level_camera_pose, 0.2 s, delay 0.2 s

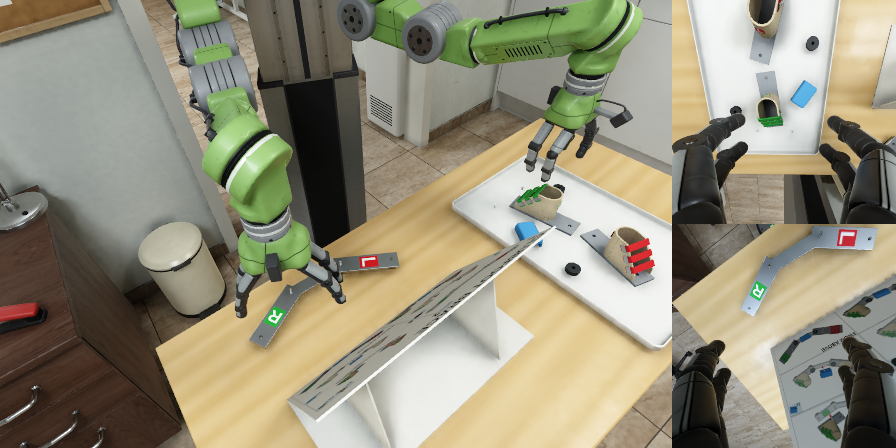R -118 505 346, 0 100 0, 99 0 11, 126, tips 18 -74 147, 18 74 147, -18 74 147, -18 -74 147. L 386 529 645, 0 100 -1, -82 -1 -57, 91, tips 18 56 147, 18 -51 147, -18 -51 147, -18 51 147. Base. Camera 713, -7 72 69, 100 10 0
R470626337500600500599500511126t500500500i500500500m500500500r500500500 L596632411500600499418499443091t500500500i500500500m500500500r500500500 B500500500

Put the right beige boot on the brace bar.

R471626336500600500599500511126 L598634420500600501428500430071t500487500i500510500m500510500r500490500
